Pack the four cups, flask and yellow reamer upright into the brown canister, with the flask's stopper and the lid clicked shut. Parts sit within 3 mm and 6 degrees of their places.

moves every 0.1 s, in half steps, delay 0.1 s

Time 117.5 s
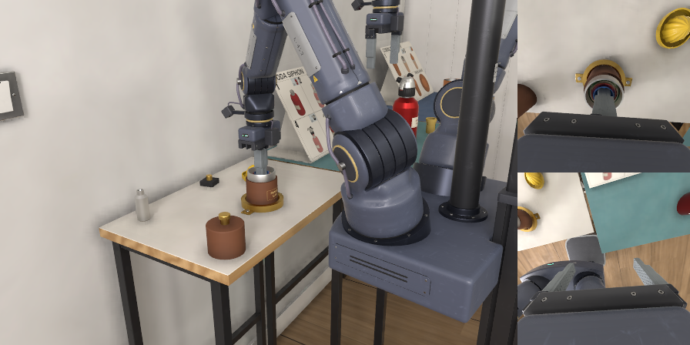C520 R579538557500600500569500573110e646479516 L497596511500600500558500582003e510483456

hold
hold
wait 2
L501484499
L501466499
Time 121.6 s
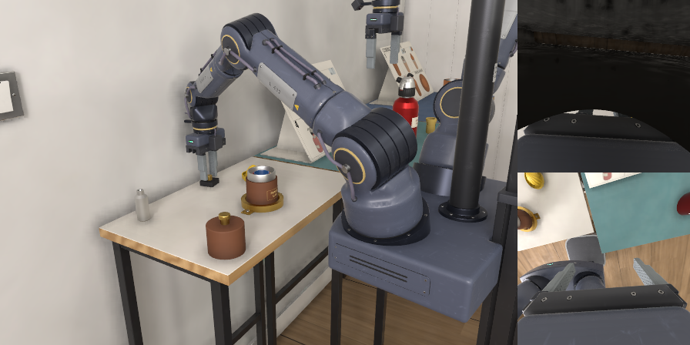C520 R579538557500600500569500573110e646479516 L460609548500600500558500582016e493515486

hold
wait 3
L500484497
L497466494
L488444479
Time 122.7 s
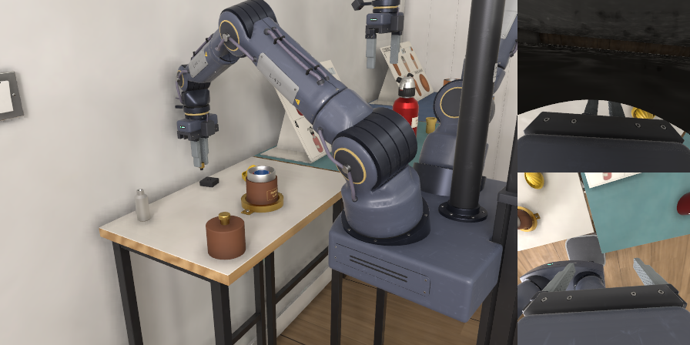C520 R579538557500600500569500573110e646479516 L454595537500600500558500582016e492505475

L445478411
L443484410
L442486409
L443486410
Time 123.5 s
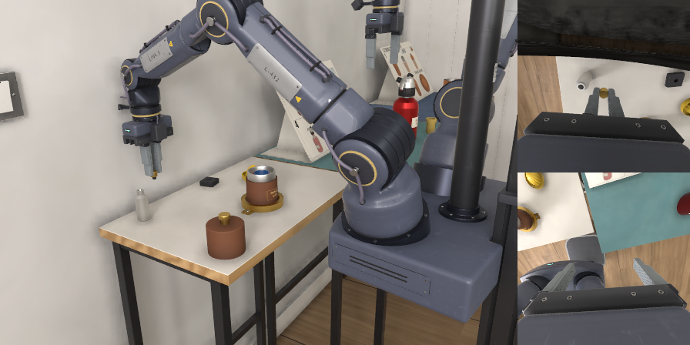C520 R579538557500600500569500573110e646479516 L430589501500600500558500582015e486500453

L479506464
L490508481
L496506493
hold
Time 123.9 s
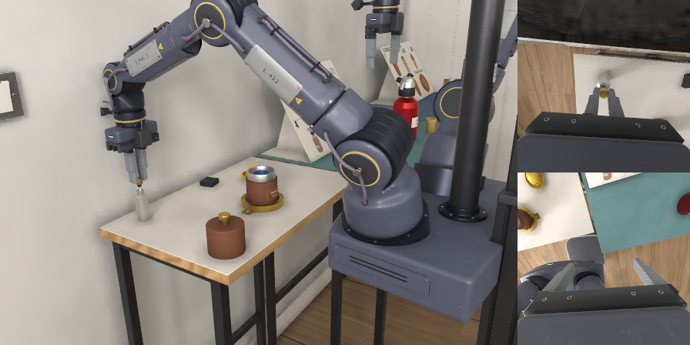C520 R579538557500600500569500573110e646479516 L426590494500600500558500582015e484501452

L501500499
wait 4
L503498500
hold
hold
hold
L503500500
L504502499
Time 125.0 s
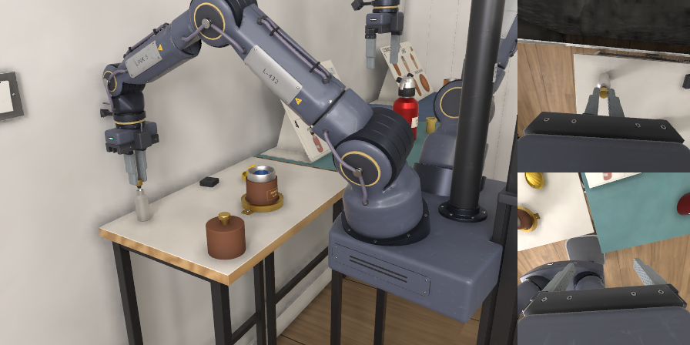C520 R579538557500600500569500573110e646479516 L426591494500600500558500582015e484501452

L504506499
L501508499
L501510499
L501512499
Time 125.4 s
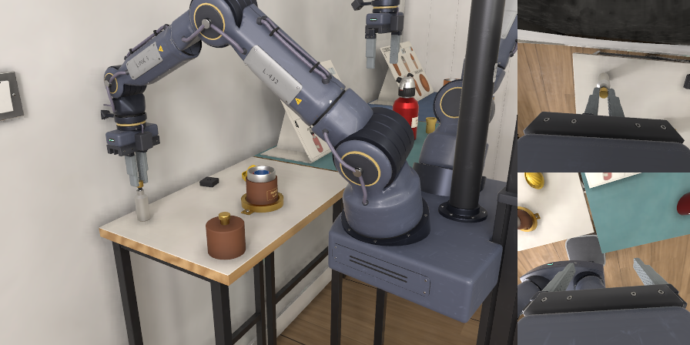C520 R579538557500600500569500573110e646479516 L426592494500600500558500582015e484501452

L503512500
L501510499
L501512499
L501516499
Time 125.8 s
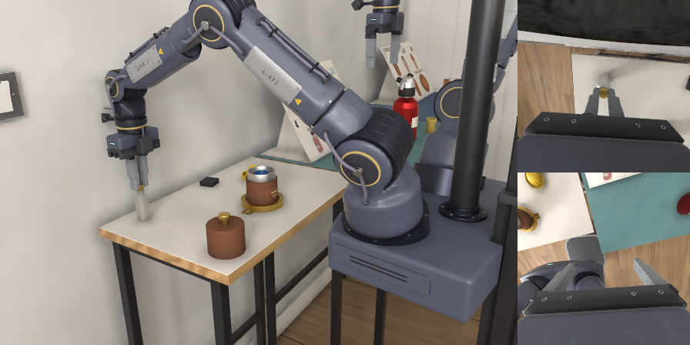C520 R579538557500600500569500573110e646479516 L426594494499600500558501582015e484501452

hold
L503516497
hold
hold
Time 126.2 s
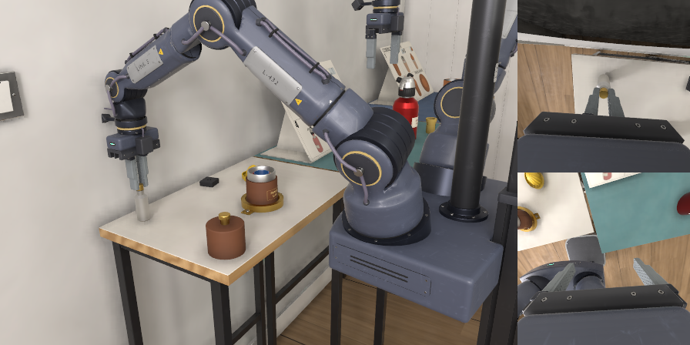C520 R579538557500600500569500573110e646479516 L426594494499600500558501582015e484502452

L503506497
L503500500500500497510
L503500500501500499507
hold
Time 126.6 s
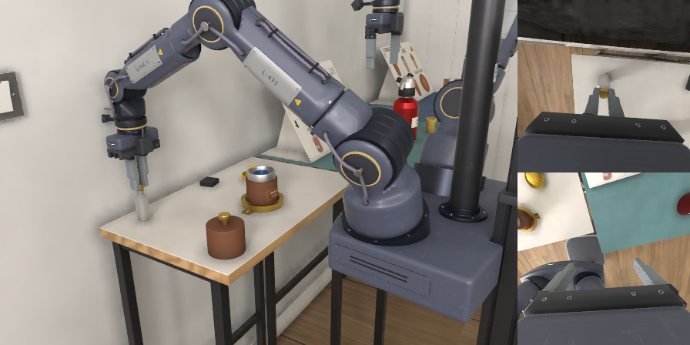C520 R579538557500600500569500573110e646479516 L426594495500600500558500582017e483502452

L503498497500500500500
hold
L501492499
L501488499
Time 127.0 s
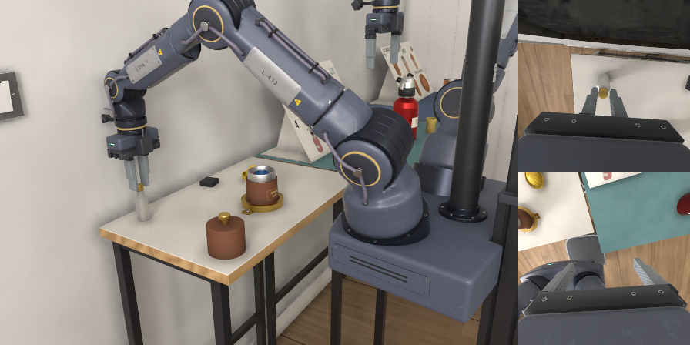C520 R579538557500600500569500573110e646479516 L427593494500600500558500582022e484501452

L501484499
L501484499
L501488499
hold
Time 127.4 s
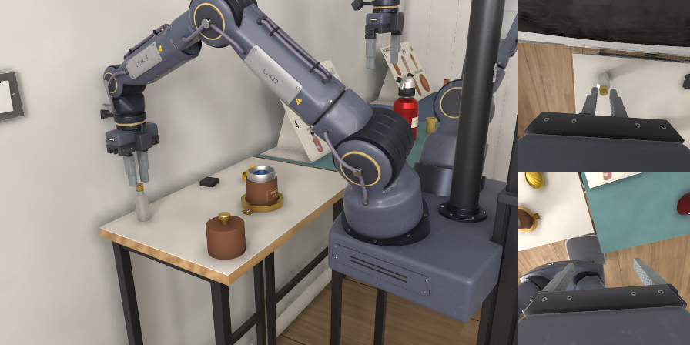C520 R579538557500600500569500573110e646479516 L427591494500600500558500582022e484501451

hold
L501500499500500500484
hold
hold
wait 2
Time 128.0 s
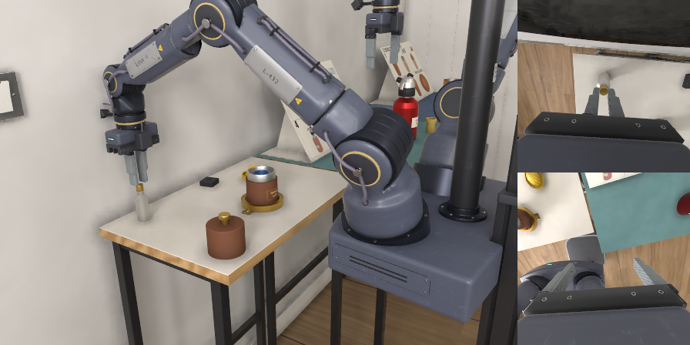C520 R579538557500600500569500573110e646479516 L426591494500600500558500582002e484501452

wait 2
L501502499
L501506499
L501510499
L501510499
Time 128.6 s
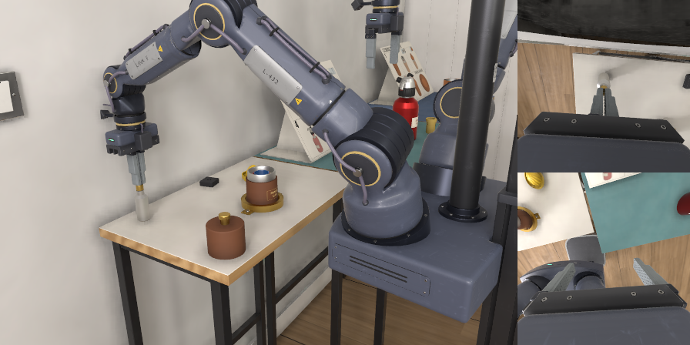C520 R579538557500600500569500573110e646479516 L426592494500600500558500582002e484501452

L501514499
L501516499
L501518499
L503516497
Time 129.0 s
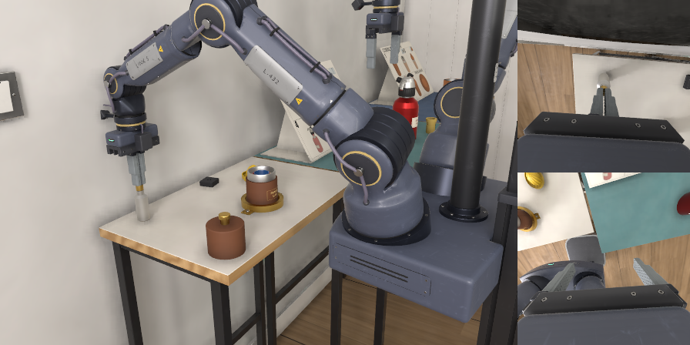C520 R579538557500600500569500573110e646479516 L426592494500600500558500582002e484501452

L503510497
L503502497
L501496499
L501492499
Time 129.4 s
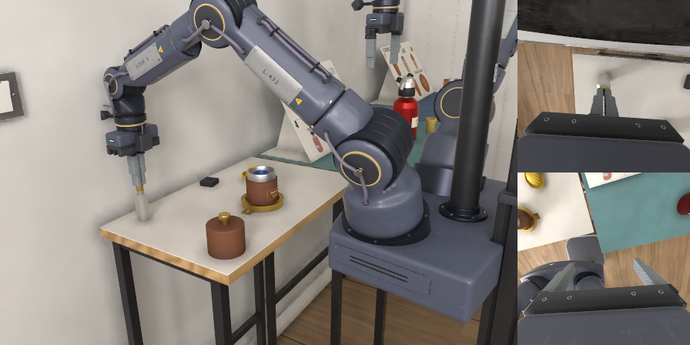C520 R579538557500600500569500573110e646479516 L426592494500600500558500582002e484501452

hold
L503494500
hold
hold
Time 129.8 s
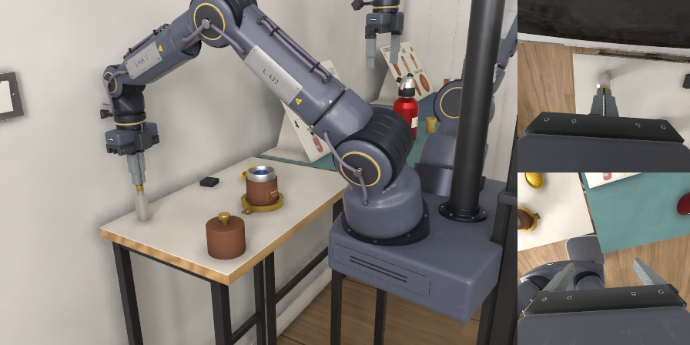C520 R579538557500600500569500573110e646479516 L427591494500600500558500582002e484501452

L501498499500500500527
hold
hold
hold
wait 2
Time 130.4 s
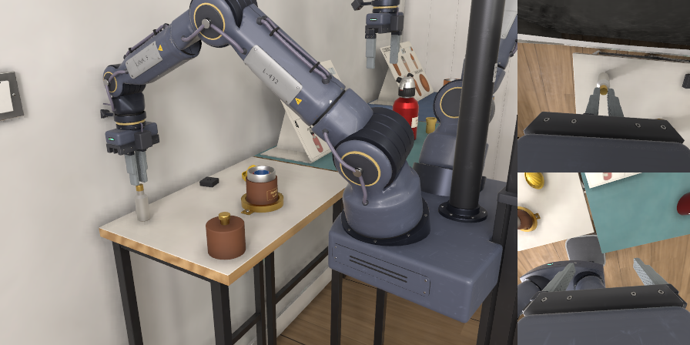C520 R579538557500600500569500573110e646479516 L427591494500600500558500582028e484501452

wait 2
L501500499500500500504
L501504499
L501506499
L501508499
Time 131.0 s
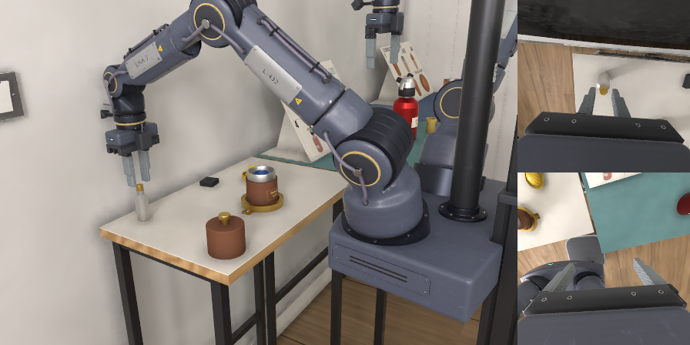C520 R579538557500600500569500573110e646479516 L427592494500600500558500582029e484501452

L501510499
L501510499
L501506499
hold
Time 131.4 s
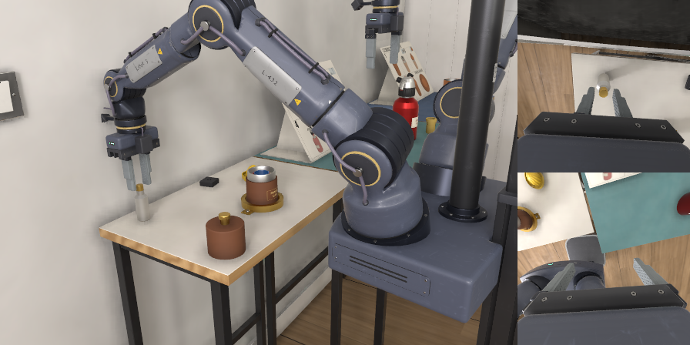C520 R579538557500600500569500573110e646479516 L427594494500600500558500582033e483502452

hold
L501498499500500500466
hold
hold
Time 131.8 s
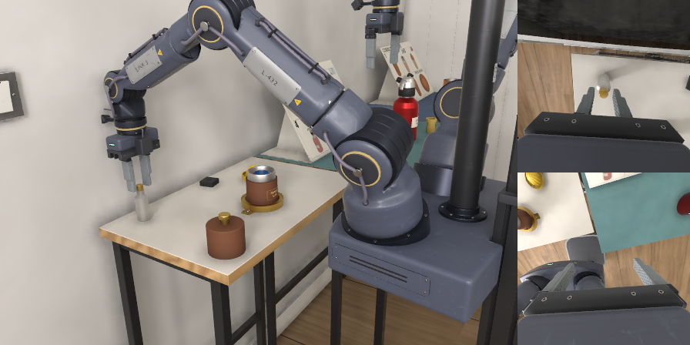C520 R579538557500600500569500573110e646479516 L426594494500600500558500582024e483502452

hold
hold
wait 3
L508484500
L523470503
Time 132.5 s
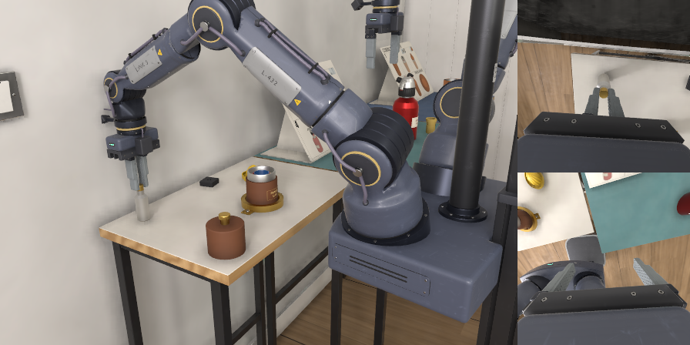C520 R579538557500600500569500573110e646479516 L427593494501600500558500582015e484501452

L554458509
L583454517e546454478
L599452521
L606456523500500500500
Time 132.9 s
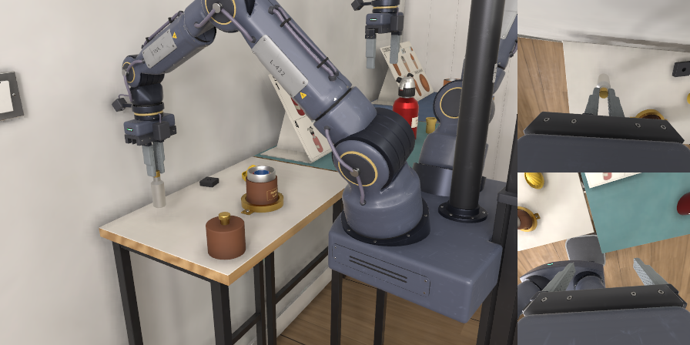C520 R579538557500600500569500573110e646480516 L442584498500600500558500582015e493492448

L609458523
L607460521
L609458523
L609460523
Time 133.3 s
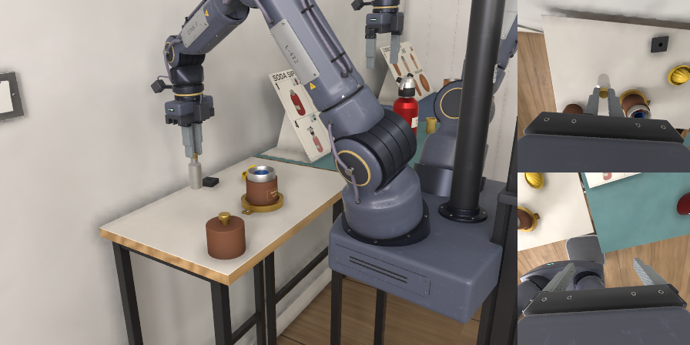C520 R579538557500600500569500573110e646479516 L464576503500600500558500582015e504484444

L607460521
L610462522
L603472520
L594482520
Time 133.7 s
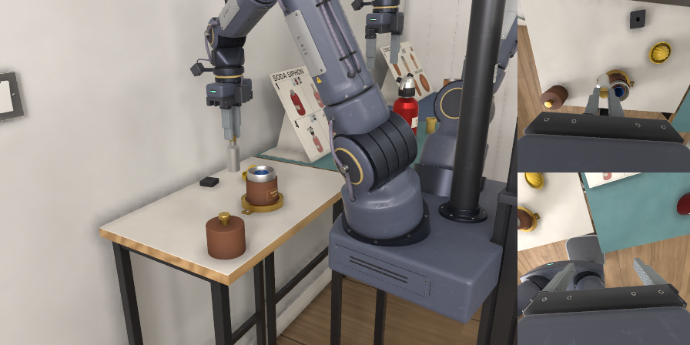C520 R579538557500600500569500573110e646479516 L486569508500600500558500582015e512480440

L570496515
L547508508
L523514503
L510510502
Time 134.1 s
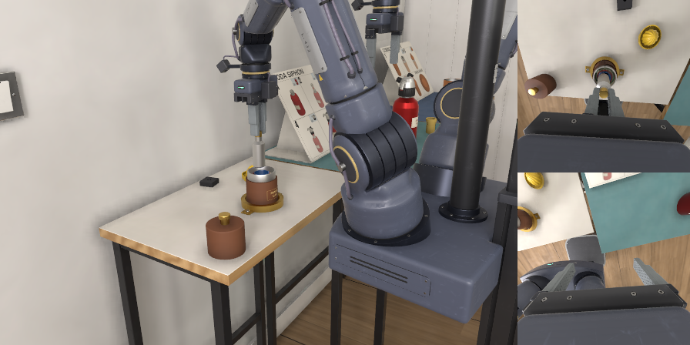C520 R579538557500600500569500573110e646479517 L497570510500600500558500582015e514479441

hold
hold
L500500497
hold
hold
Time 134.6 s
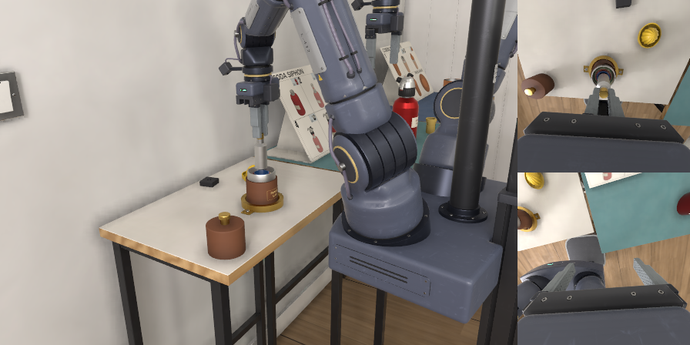C520 R579538557500600500569500573110e646479516 L497571511500600500558500582015e514479442

hold
L501500499
L500504497
L501514496
L501526496
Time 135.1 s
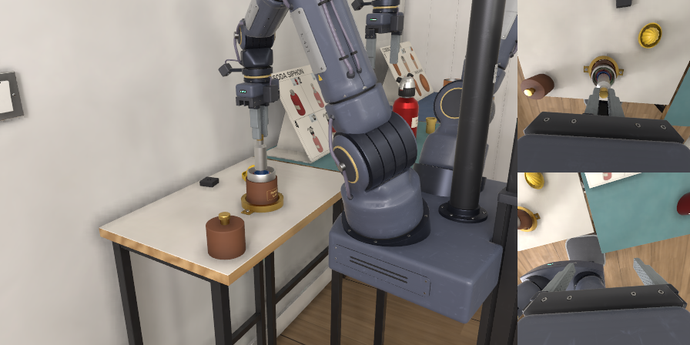C520 R579538557500600500569500573110e646479516 L497572510500600500558500582015e514479442

L501548499
L501566499
L501568499
L500556497
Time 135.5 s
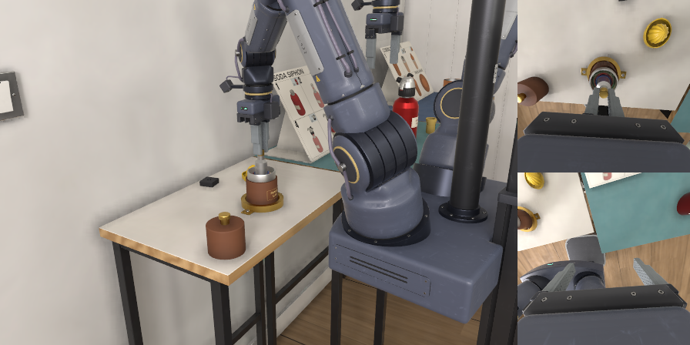C520 R579538557500600500569500573110e646479516 L497585511500600500558500582015e511481448

L500536497
L501522499500500500510
L501508499
hold
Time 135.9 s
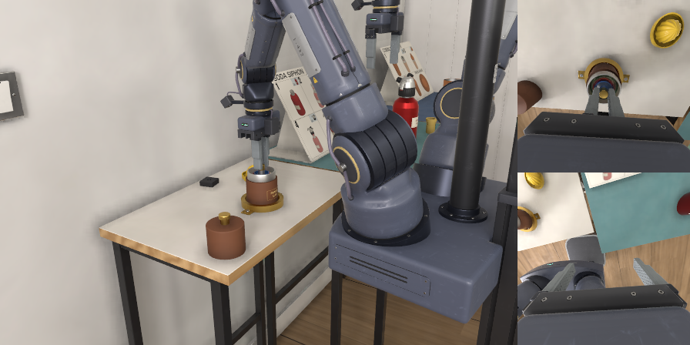C520 R579538557500600500569500573110e646479516 L497590510500600500558500582019e509482451

hold
hold
hold
L500482500
L500468506501500501540
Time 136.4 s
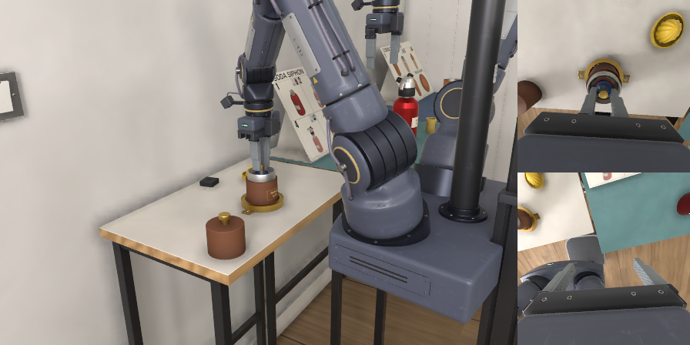C520 R579538557500600500569500573110e646479516 L497590510500600500558500582025e510482450

L498472533501500501540
L495490564500500500540
L489516589499500499540
L487532599500500500540
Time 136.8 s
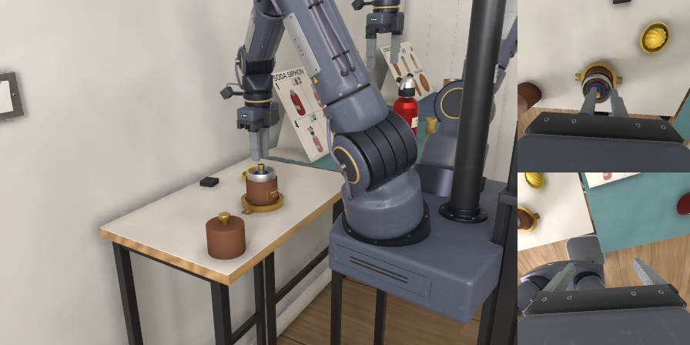C520 R579538557500600500569500573110e646479516 L496586520500600500558500582033e509485459

L489542603500500500540
L490542605501500501531
L490544602
L490542590
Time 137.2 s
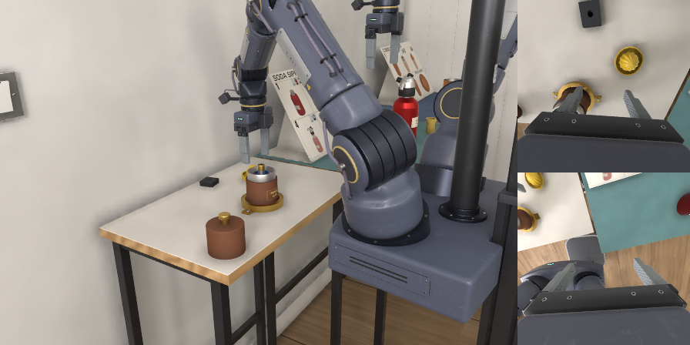C520 R579538557500600500569500573110e646480516 L493595542500600499558500582086e506497478

L492538566
L494530542
L497520520
L500512506
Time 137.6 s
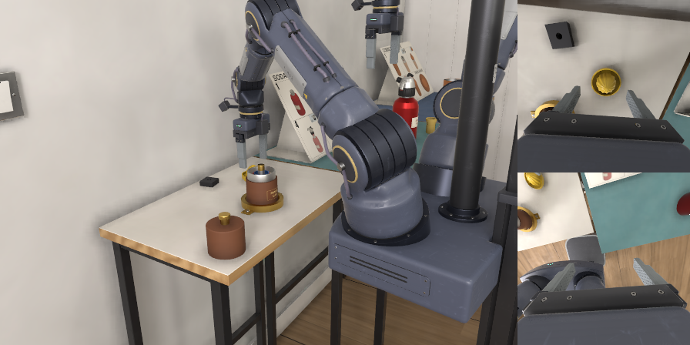C520 R579538557500600500569500573110e646480516 L491602554500600500558500582086e505505488

L500504500
hold
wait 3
L499498496
hold
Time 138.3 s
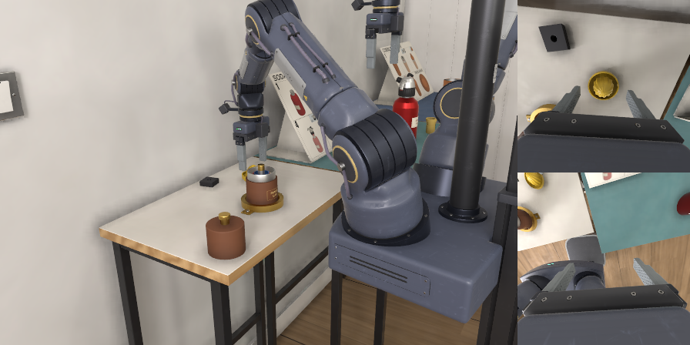C520 R579538557500600500569500573110e646480516 L491603555500600500558500582086e505506488

hold
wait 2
L499502499
L500506500
L501510499
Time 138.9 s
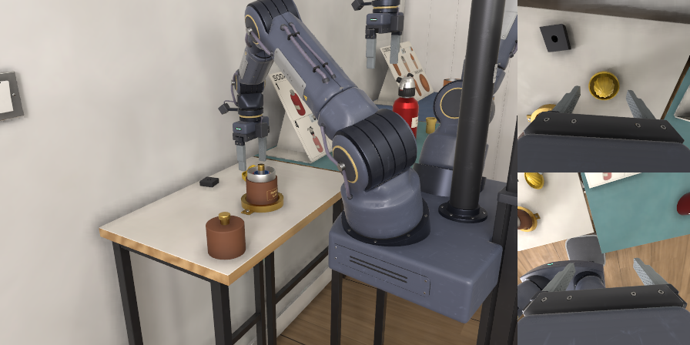C520 R579538557500600500569500573110e646480516 L491604555500600500558500582086e505506488

L500510497
L500510497
L500510497
L501510499
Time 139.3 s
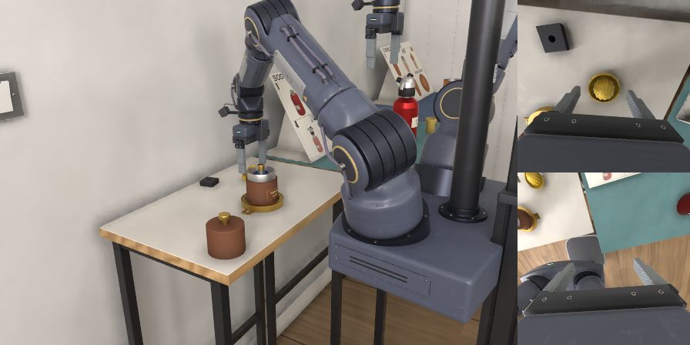C520 R579538557500600500569500573110e646480516 L491606555500600500558500582086e505507489

L500510497
L499510499
L500510497
L501510499
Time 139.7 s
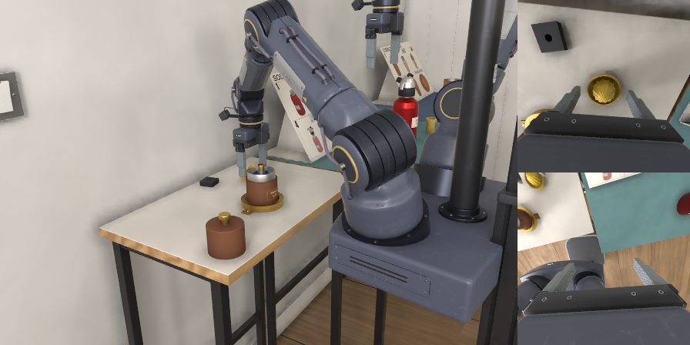C520 R579538557500600500569500573110e646480516 L491609555500600500558500582086e505508490

L501510499
L500510497
L500510497
hold
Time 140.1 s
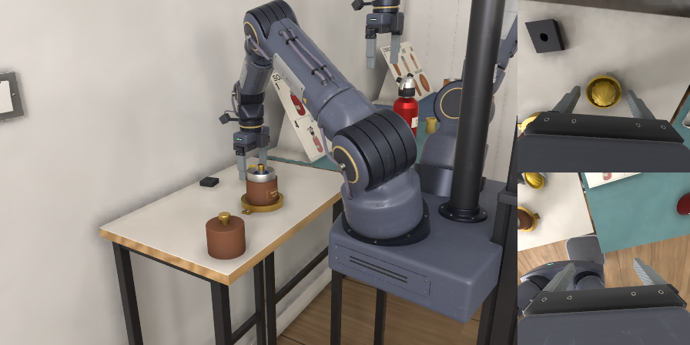C520 R579538557500600500569500573110e646480516 L491611555500600500558500582086e504509491

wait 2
L500498497500500500460
L500498497500500500460
L500498500500500500460
hold
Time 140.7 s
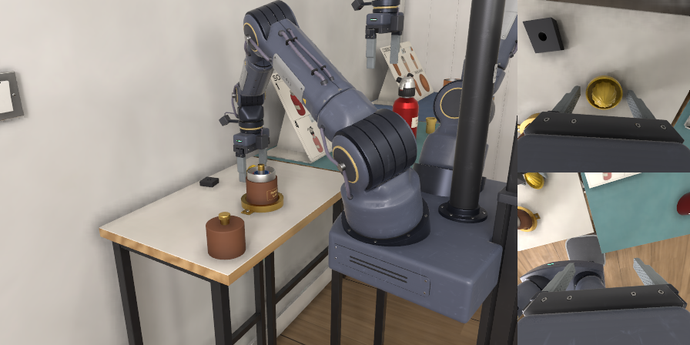C520 R579538557500600500569500573110e646480516 L491611555500600500558500582085e504509491

hold
L500500497500500500460
L500500497500500500490
L500500497500500500490
L500500497500500500490
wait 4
L502486493
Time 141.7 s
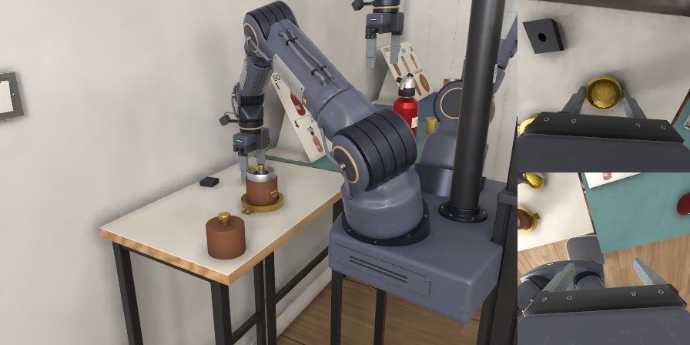C520 R579538557500600500569500573110e646480516 L491612555500600500558500582065e504510491

L502468487
L503444469
L508432448
L508428431
